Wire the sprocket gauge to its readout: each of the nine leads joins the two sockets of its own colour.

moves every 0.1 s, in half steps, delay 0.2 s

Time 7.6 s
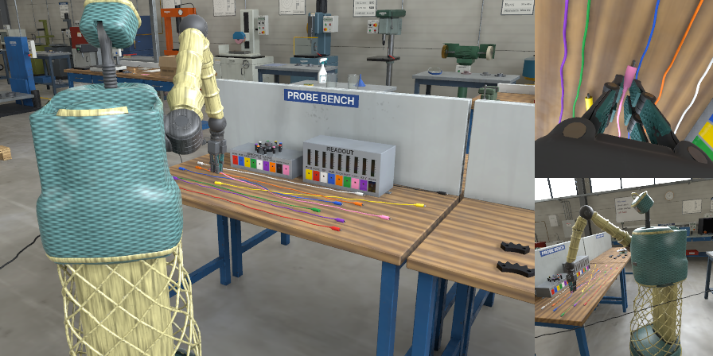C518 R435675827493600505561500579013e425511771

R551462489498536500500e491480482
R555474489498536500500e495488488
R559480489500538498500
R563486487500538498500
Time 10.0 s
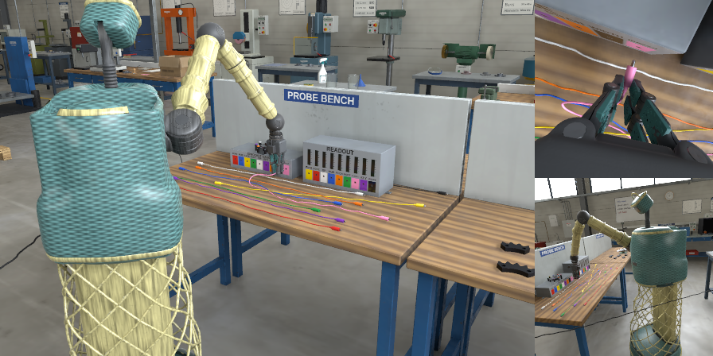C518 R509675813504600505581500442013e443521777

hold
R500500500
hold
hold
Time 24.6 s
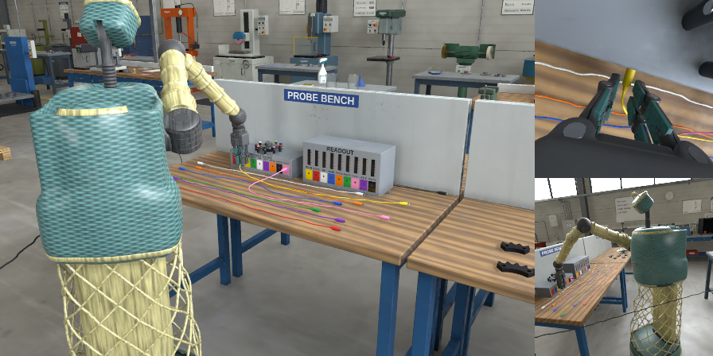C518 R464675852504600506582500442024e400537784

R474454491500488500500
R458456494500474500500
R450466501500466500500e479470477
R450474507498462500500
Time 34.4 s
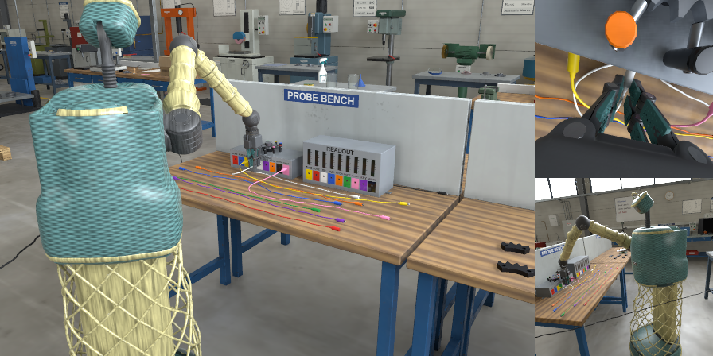C518 R480675841504600505581500442013e413532785

hold
R498498500
R498498498500500500500
hold
hold
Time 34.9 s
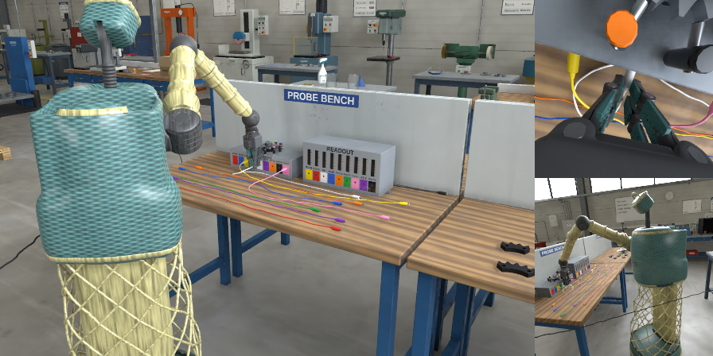C518 R480675841504600506581500442013e412532784

R496498498500500502511
hold
hold
hold
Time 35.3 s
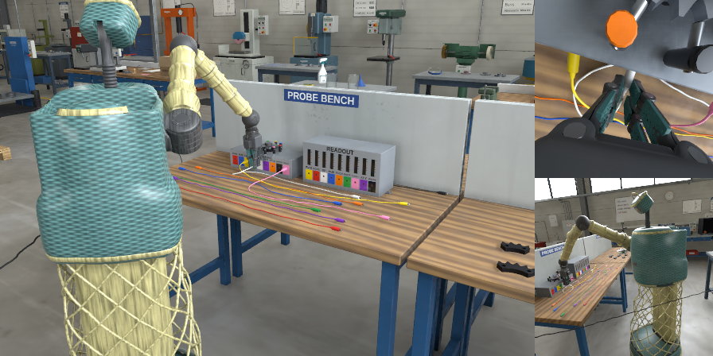C518 R480675841504600506581500442014e412532784

R500496498
R494478494500496500500
R483458489500492500500
R466454492500482500500
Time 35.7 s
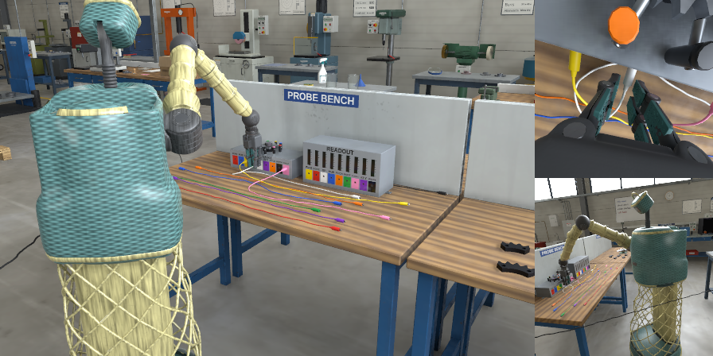C518 R480674841504600506581500442024e413532784

R452460497500470498500
R446470505500464500500e475468475
R445474509500462500500
R447480511500462500500
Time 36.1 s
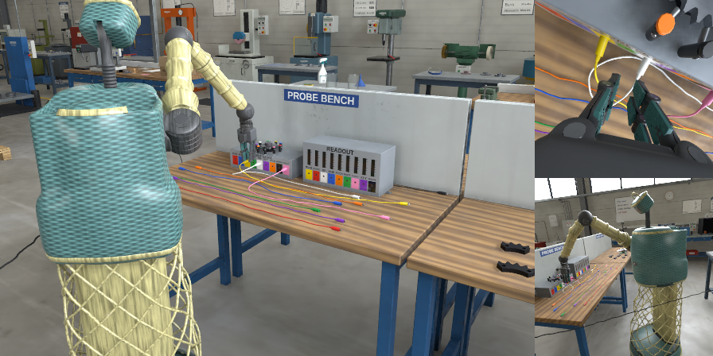C518 R472665839503600507590500456024e409524779

R445484517500462500532
R445490521500462502500
R447494525500462502500
R447496525500462500500e492496496
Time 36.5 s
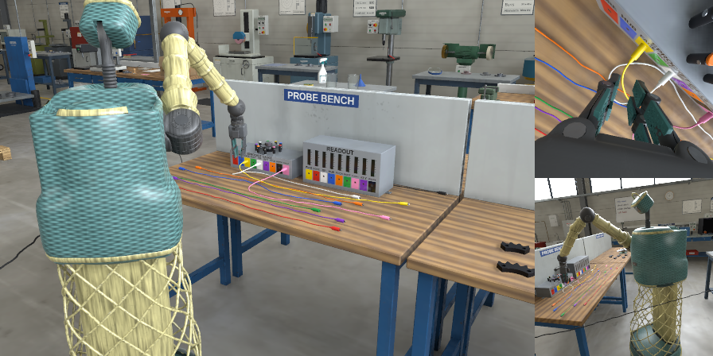C518 R460661842502600508599500483029e406518774

R447496527500462500500e488500497
R445496527500462500500e492500498
R446498529502462502500e498500500
R446500531502462502500e498502502
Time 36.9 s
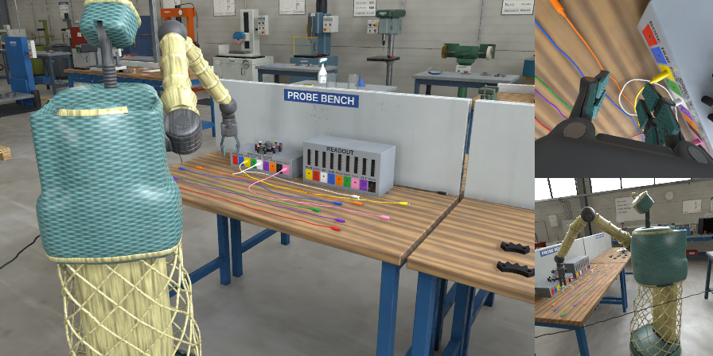C518 R449660848499600507599500512056e404517773

R446500529500462500500
R446500529500462500500
R444500529500462502500
R446502529502464502500
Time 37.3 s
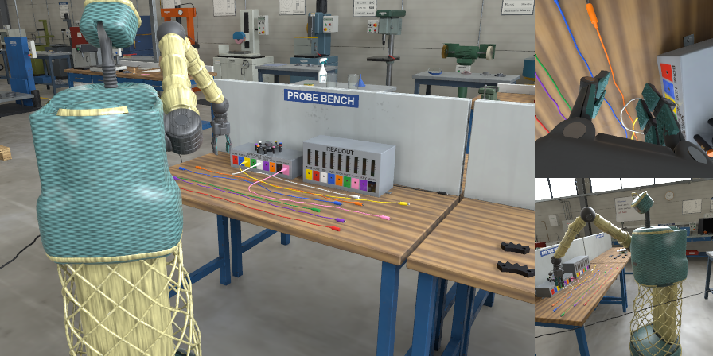C518 R437660854497600507592500539056e403518773

R448504529502462500500
R448504529500462500500
R447506527500462502500
R449512525502462502500e497518512
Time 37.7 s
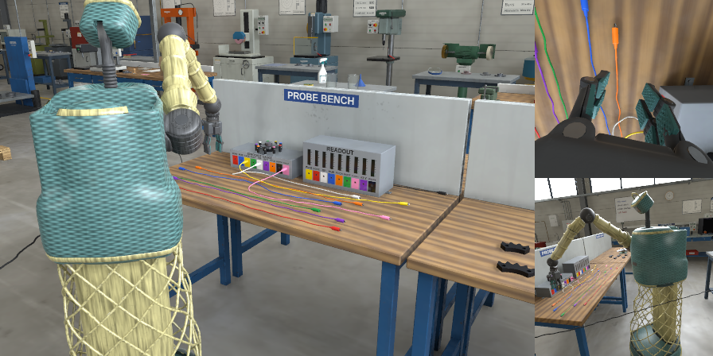C518 R426661861495600506577500564056e403520775

R453520524502464500500e495522514
R453534520500466500500e501530520
R459542518500470502500e505534522
R478546509500482502500
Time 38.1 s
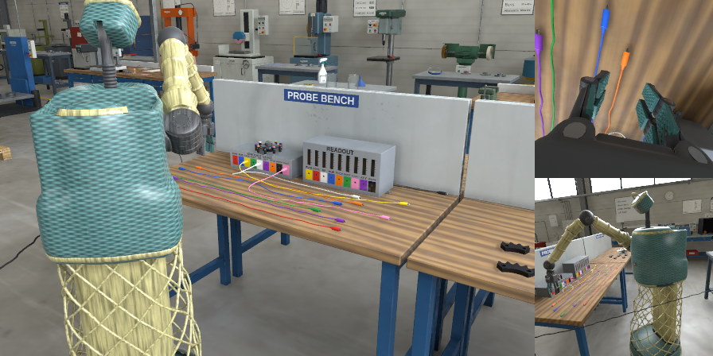C518 R415664866493600505557500582056e402524777

R494538502
R498520498
R498504500502500500500
hold
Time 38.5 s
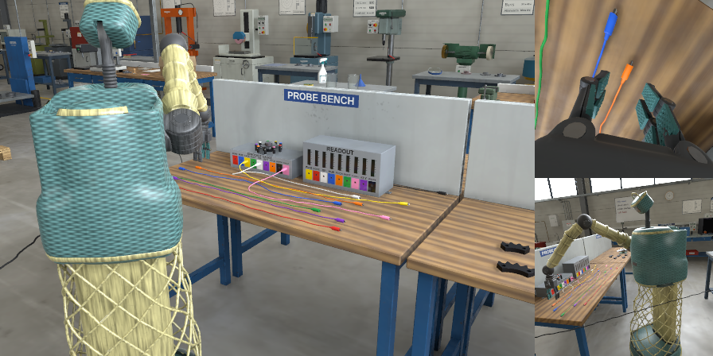C518 R411673868492600503547501588056e403530782

hold
hold
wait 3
R500510498500506500468
R500522496500512500500
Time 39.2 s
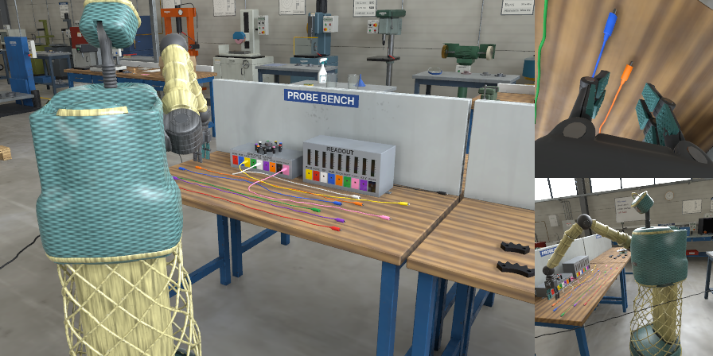C518 R410673868492600504547500588056e403531782

R498538494500516500500
R498544494500516498500
R500542496500512498500
R500530500
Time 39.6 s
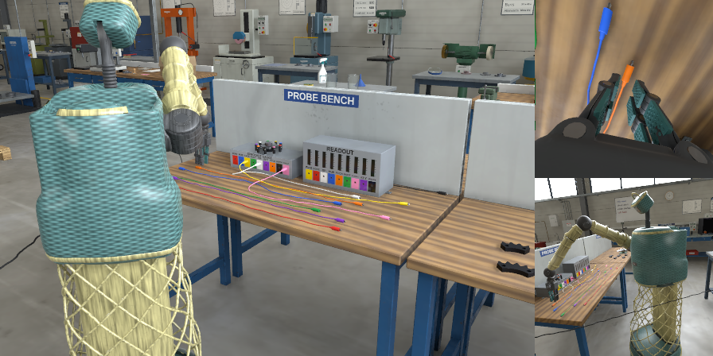C518 R410678867492600505553500585024e402533783

R500522500
R500514500
R500506498
hold
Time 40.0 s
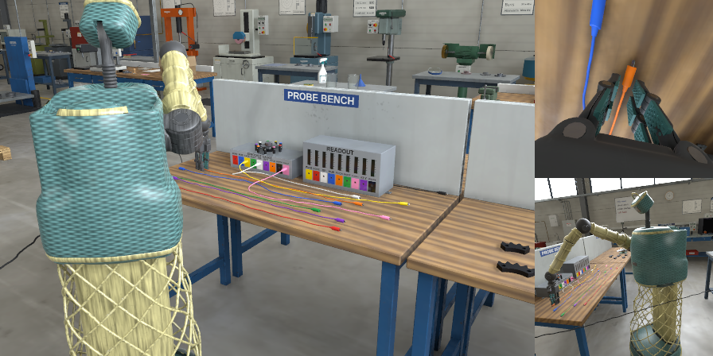C518 R410686867493600505558500582024e401538785

R500506498500500500476
hold
hold
hold
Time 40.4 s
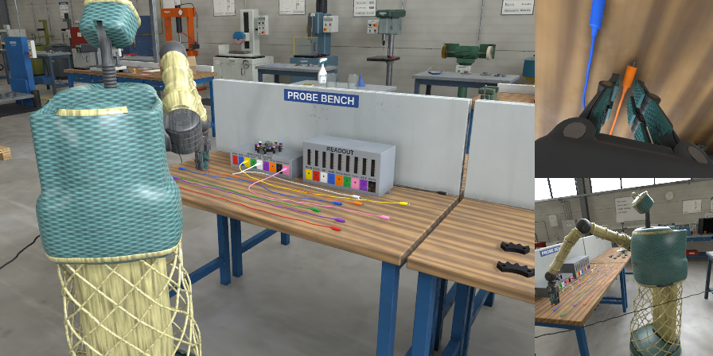C518 R410686866493600505558500582018e401538786

hold
hold
R502480500500502500500
R506454498500506500500e493470484
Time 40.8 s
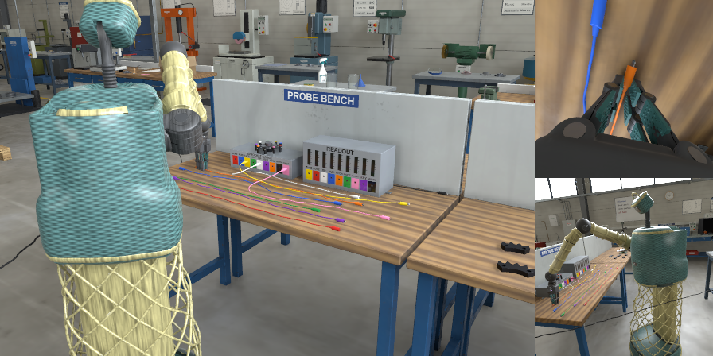C518 R410686866493600505558500582013e401538786

R520430491500518500500e489452471
R533422480500530500500e490446467
R543426474500536500500e492446466
R549438473498538500500
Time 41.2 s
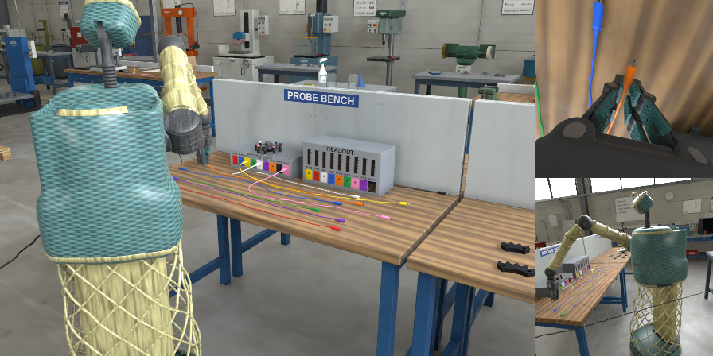C518 R414675865494600506565500576013e400532782

R558454469498538500500
R564466467498538498500
R568478461498540500500
R572486460500540500500
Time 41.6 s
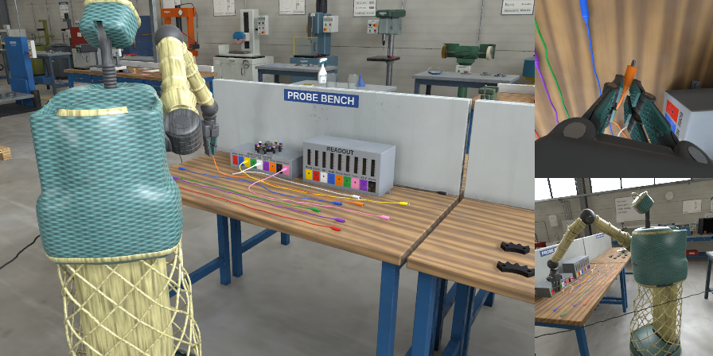C518 R425663859495600507584500555013e400522775

R576492458500538498500e510486493
R576496456498538498500e508492496
R576498458498538500500e514492499
R578498456500538500500
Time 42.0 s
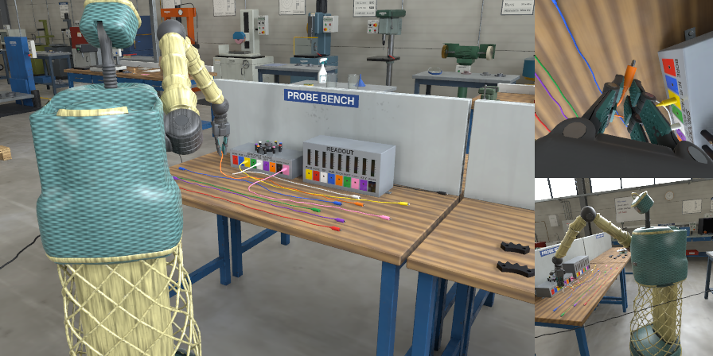C518 R441661850498600508596500528013e403517773

R580500456500538498500
R578500456500538498500
R576500456498538500500
R576500456498540500500e520502505
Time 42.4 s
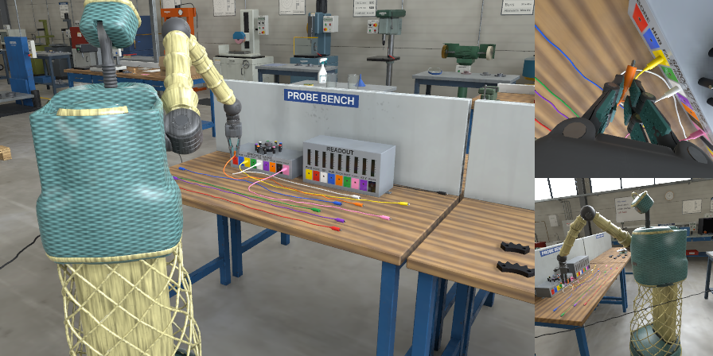C518 R456660843499600508600500503013e408515772

R578504456498540498500e518508507
R576506458500538498500e522508509
R576510460500538500500e527512511
R574518462500538500500
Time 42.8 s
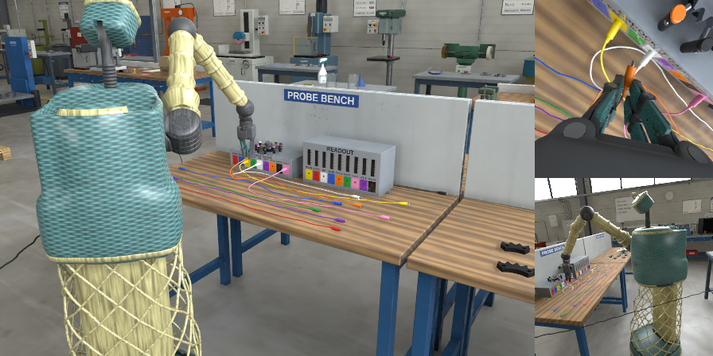C518 R475661832502600507596500471013e414515773

R566538469498534498500
R553554477498530498500
R529554489500518498500
R510542497
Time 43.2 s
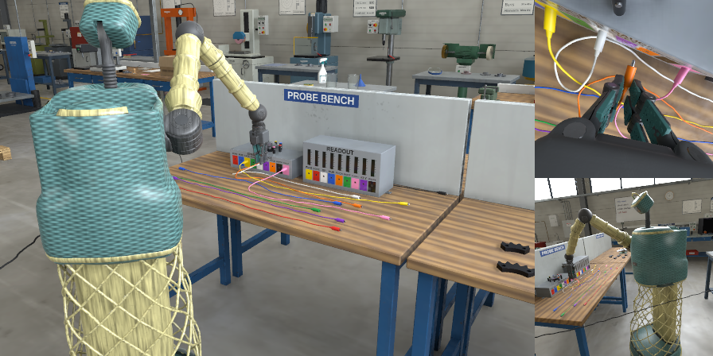C518 R490667825504600506584500446013e421519777

R500520498
hold
hold
R498500500
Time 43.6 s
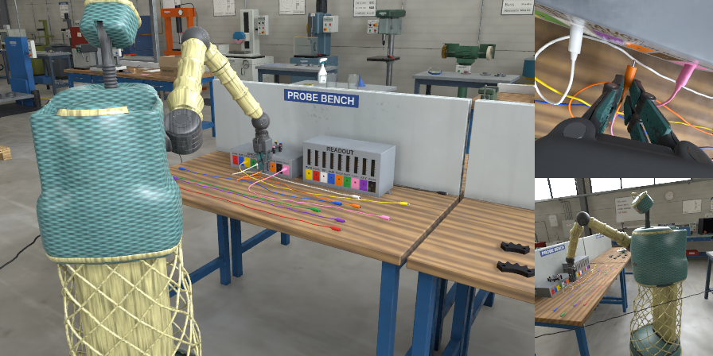C518 R493675824505600506581500442013e426524780

hold
hold
hold
hold
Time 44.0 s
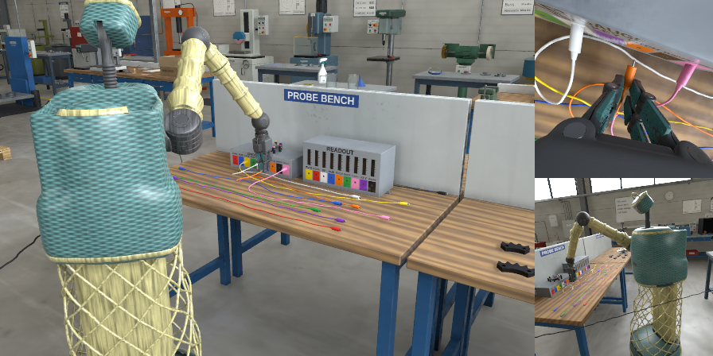C518 R493675824505600506582500442013e426524780

hold
R506500506
R511500513500500502500
R511500515
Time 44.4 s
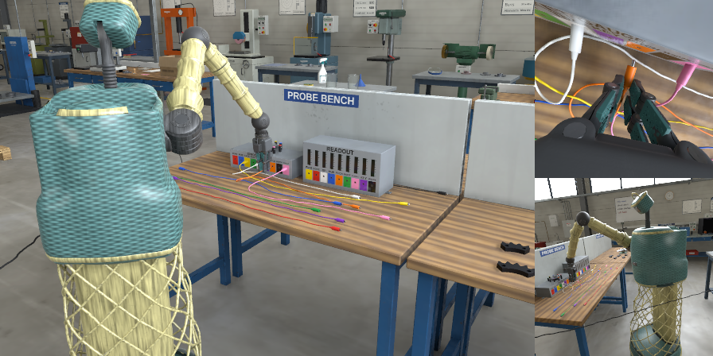C518 R493675824505600506582500442013e426524780

R509498515e498510506
R509498515502500498500
R509498515
R511498517502500498500
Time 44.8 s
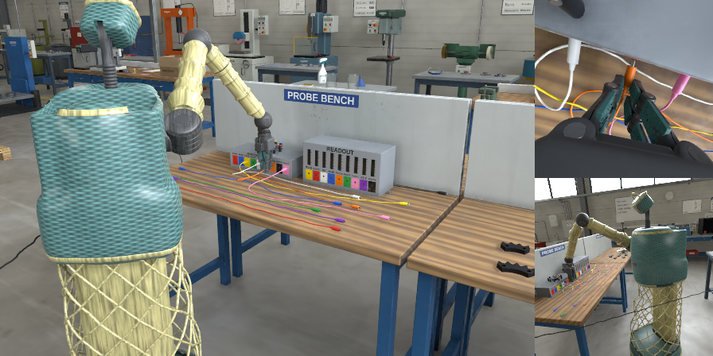C518 R495675827504600506581500442013e427526782

R511498517504500498500
R509498515
hold
R504498506502500498500
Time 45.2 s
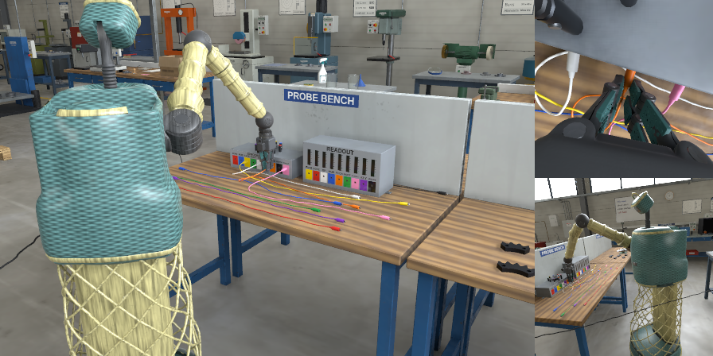C518 R496675829504600506581501442013e428528783

R502498502
R500498502500500498500
hold
hold
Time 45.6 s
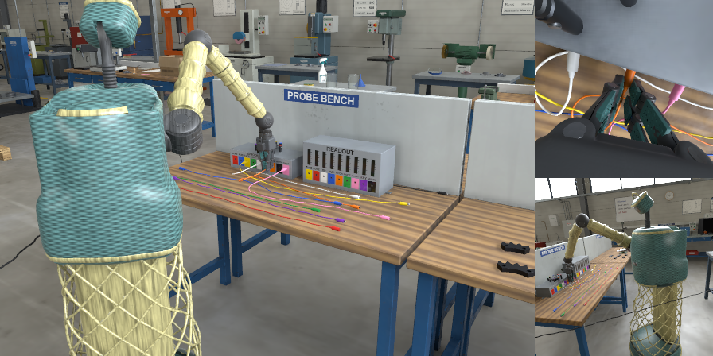C518 R496675829504600506582501442013e428528783

R500498500
R498498498
hold
hold
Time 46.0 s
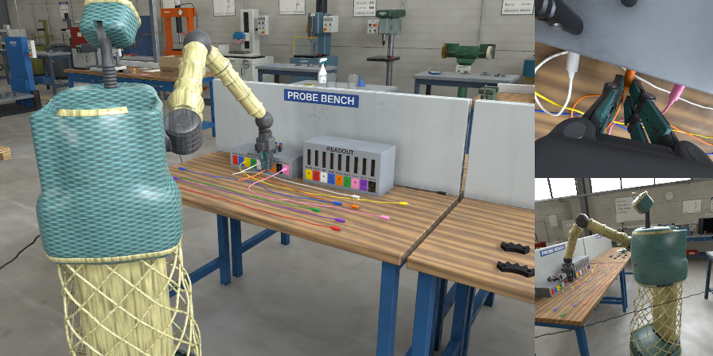C518 R496675829504600506582500442013e427528783

R498498498500500500511
hold
hold
R498498498
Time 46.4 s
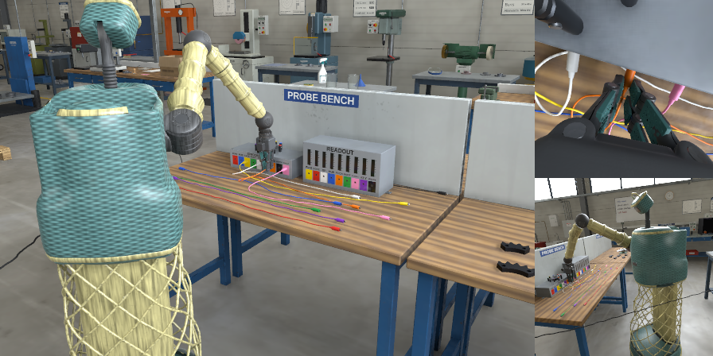C518 R496675829504600506581500442013e427528783

R494486496
R486466491500498500500
R466450492500488500500
R438444497500474500500e458452468
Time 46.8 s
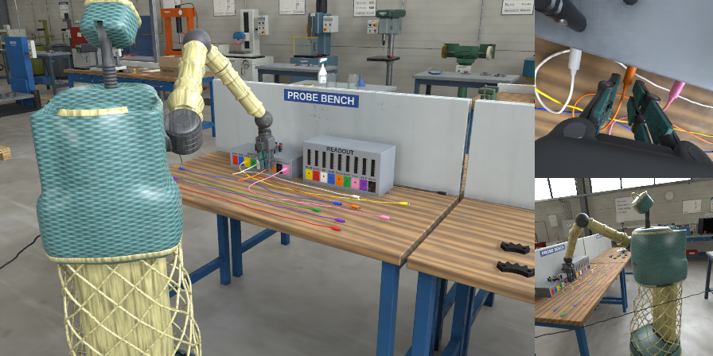C518 R496673829504600506582500442024e427527782

R418454506500466500500e450456467
R409468517500462500500e451466471
R411480525500462502532e457478478
R410488529500462502500
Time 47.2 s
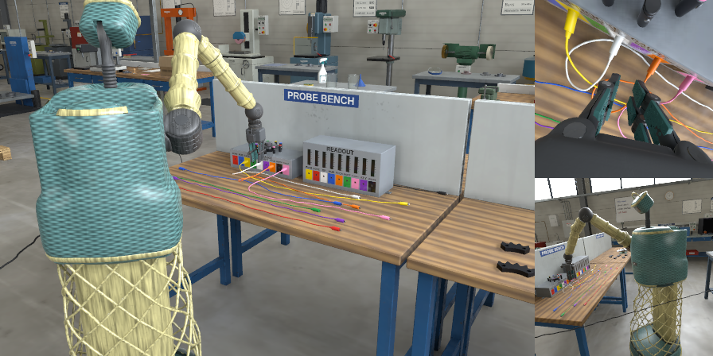C518 R484664828504600507590500456024e419517775

R408492533500460500500
R406494537500460500500
R406498539500462502500e464500494
R408500539500462502500e464504496
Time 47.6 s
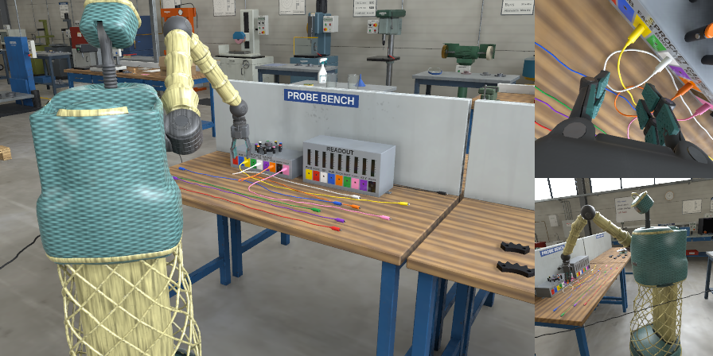C518 R462660835501600508599500487056e410513771

R408500539500462502500e466504496
R406498537502462502500
R406498537502462500500
R408498539500462500500
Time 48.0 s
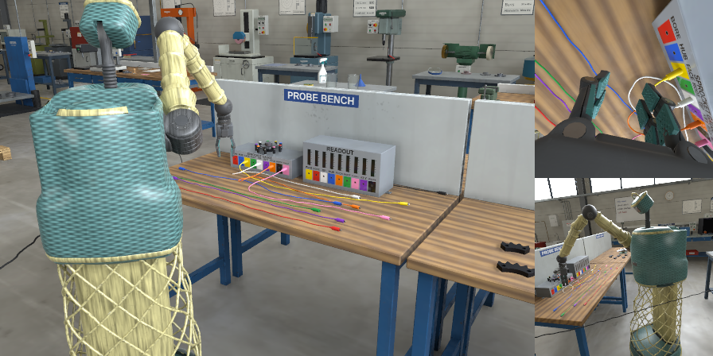C518 R442660843498600508599500516056e402514770

R408500539500462500500e470512500
R408502539502460502500e472514503
R408502537502460502500e476514503
R408500537500462502500e478516505
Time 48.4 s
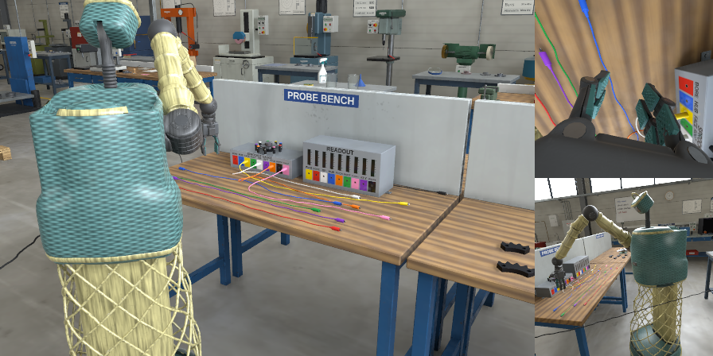C518 R425660851497600507592500540056e395516770

R408504537500462502500
R410512535500462500500
R416528532502464500500
R427544526502468502500
